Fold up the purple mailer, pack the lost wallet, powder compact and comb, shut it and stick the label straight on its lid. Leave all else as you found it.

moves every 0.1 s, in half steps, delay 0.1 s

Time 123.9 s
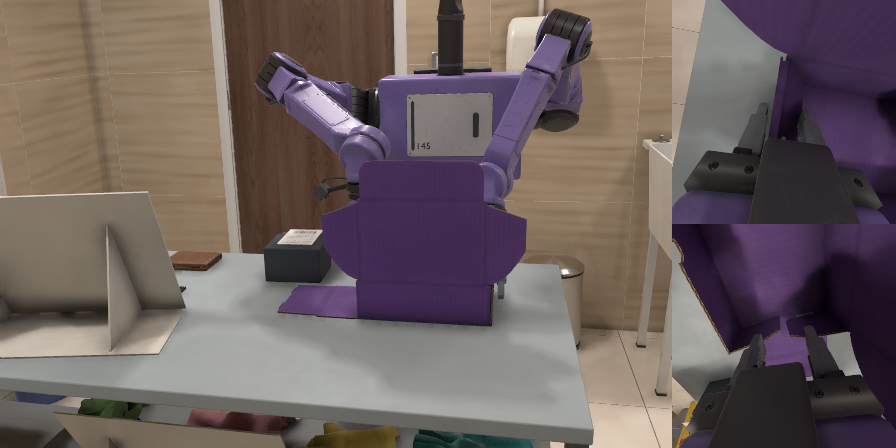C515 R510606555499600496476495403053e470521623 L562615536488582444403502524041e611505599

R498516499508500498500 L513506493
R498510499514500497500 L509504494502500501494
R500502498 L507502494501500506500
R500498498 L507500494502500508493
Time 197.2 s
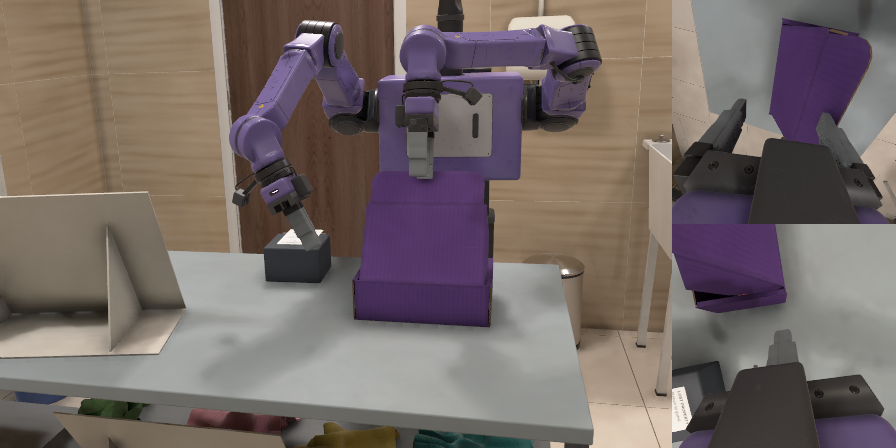C515 R486591544544588481477490403000e491504624 L535563548494597477523524594094e614513593

R562514466e557520473 L517590568519500495500e525524483
R587520453e566530469 L515598558519500495500e515532484
R596522447 L513602550519500495500e508536483
R598522448 L513606542517500496500e501546481
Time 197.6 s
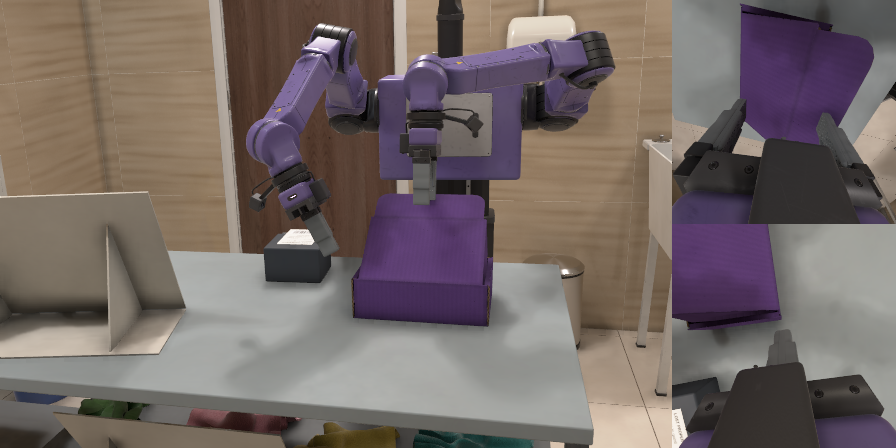C515 R497593539544588481478490403000e498506620 L538578559496599487524513596094e620516591

R596522449498502499500 L509608535517500494500e498550482
R597524451 L506612525516500496500e491558482
R595524453 L504608517514500497500
R583524463 L502582508500500500500
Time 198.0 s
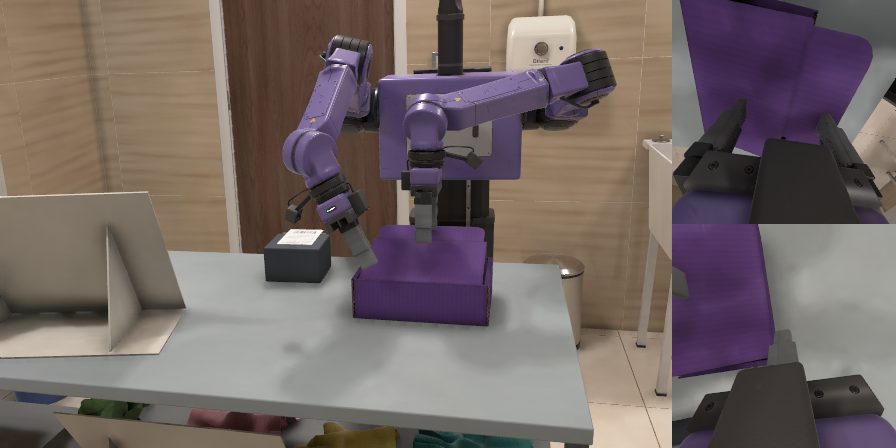C515 R513597530544588480477490403000e506513616 L539596565499600497524503597094e620524588

R567520473 L500550502486502503500
R555518482 L500524500477502506500
R548520488 L500514498473500507500
R534536496 L501516496467500508500e513490501
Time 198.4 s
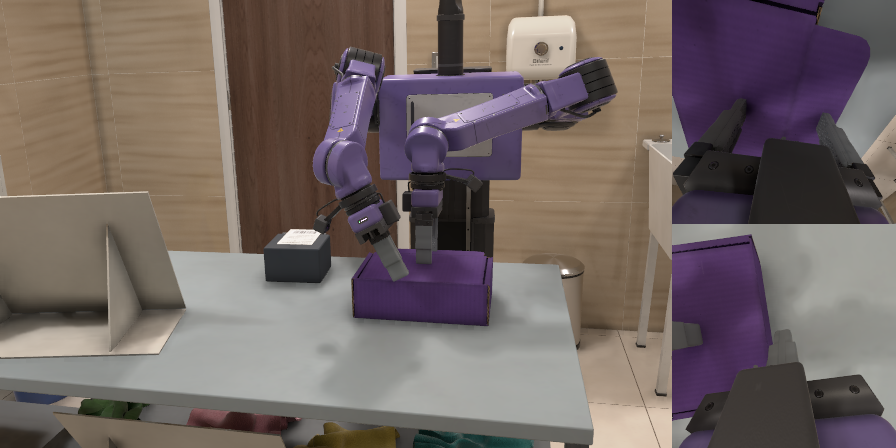C515 R525600526544588480477489403000e512519613 L540605566498600491524510597094e620528587

R519552501 L499520490463500509500
R505546503 L497520486463500509500
R500528502 L497516486471500507500
L499510496488500501500
